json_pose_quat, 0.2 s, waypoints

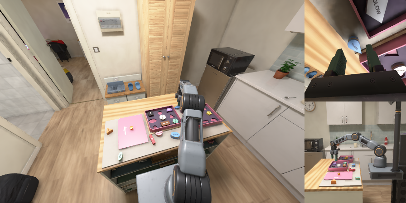R 610 -248 977, -1 0 -100, -94 35 1, 47. Base. Camera 22 147 1581, 73 -18 -66, -24 -97 0
{"arm": {"position": [0.610, -0.248, 0.977], "rotation": [0.005, 0.571, -0.821, -0.003], "gripper": 0.047}, "base": [0.000, 0.000, 0.000]}

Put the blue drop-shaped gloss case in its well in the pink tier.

{"arm": {"position": [0.618, -0.242, 0.976], "rotation": [0.001, 0.581, -0.814, 0.000]}}
